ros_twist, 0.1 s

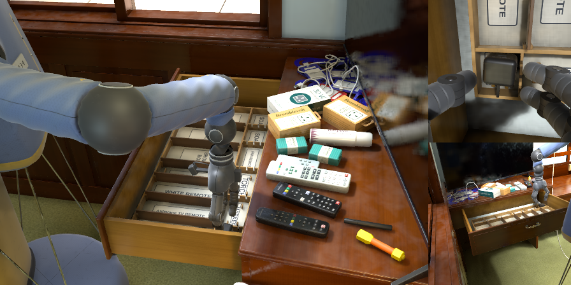R 643 -343 771, -4 -13 -99, 37 92 -13, 51, tips 0 -37 177, 15 36 178, -15 36 178. Base. Camera 589 -1397 1823, 4 79 -61, 99 -9 -7

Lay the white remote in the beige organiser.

twist: {linear: {x: 0.004, y: 0.015, z: 0.146}, angular: {x: 0.00, y: 0.00, z: 0.00}}
gripper: {position: 0.051}
thumb: {thumb_x: 0.000, thumb_y: 0.000, thumb_z: 0.000}
index: {index_x: 0.000, index_y: 0.000, index_z: 0.000}
middle: {middle_x: 0.000, middle_y: 0.000, middle_z: 0.000}
cmd_vel: {linear: {x: 0.000, y: 0.000}, angular: {z: 0.00}}
